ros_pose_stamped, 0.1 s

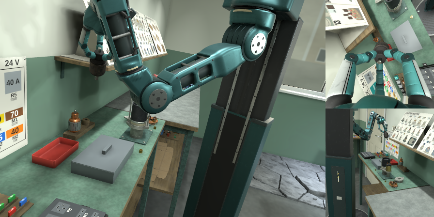R 380 -313 385, -32 -45 -83, 48 68 -55, 20, tips 0 -17 151, 17 10 152, -16 9 151. Base. Camera 781 254 462, -77 -56 -31, -63 76 18
pose: {position: {x: 0.3803, y: -0.3132, z: 0.3852}, orientation: {x: -0.288, y: -0.913, z: 0.276, w: 0.088}}
gripper: {position: 0.0202}
thumb: {thumb_x: 0.0000, thumb_y: -0.0168, thumb_z: 0.1510}
index: {index_x: 0.0172, index_y: 0.0100, index_z: 0.1515}
middle: {middle_x: -0.0160, middle_y: 0.0092, middle_z: 0.1508}
base: {forward: 0.0000, left: 0.0000, turn_left: 0.000}

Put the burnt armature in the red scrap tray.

pose: {position: {x: 0.3794, y: -0.3129, z: 0.3675}, orientation: {x: -0.288, y: -0.912, z: 0.278, w: 0.088}}
gripper: {position: 0.0405}
thumb: {thumb_x: 0.0005, thumb_y: 0.0203, thumb_z: 0.1225}
index: {index_x: -0.0297, index_y: -0.0160, index_z: 0.1015}
middle: {middle_x: 0.0300, middle_y: -0.0128, middle_z: 0.1048}
